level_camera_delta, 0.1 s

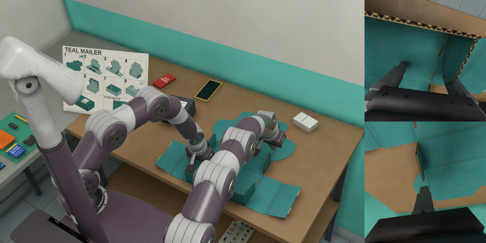R 212 1229 1127, 22 92 34, -84 0 54, 0. L -54 1286 1107, 12 97 19, -85 0 53, 94. Base. Camera 1311, -8 69 72, 99 11 0

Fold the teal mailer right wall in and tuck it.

R497518497500500500501 L500517499500500500500 B500500500
